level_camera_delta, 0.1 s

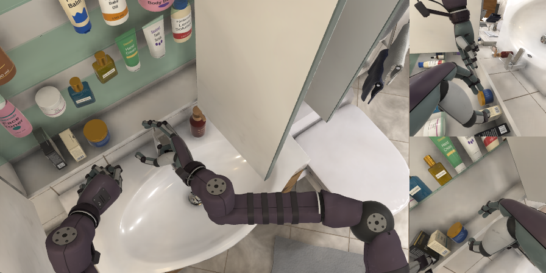R -163 1026 418, -92 36 13, 14 0 99, 72, tips 16 31 139, 22 117 138, 3 119 141, -9 29 61, -21 30 57. L -270 1002 327, -45 66 60, -80 -1 -60, 42, tips 15 -14 140, 24 -70 141, 6 -70 141, -9 -32 70, -22 -32 63. Camera 1097, 0 91 41, 100 0 0

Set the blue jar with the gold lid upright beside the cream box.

done
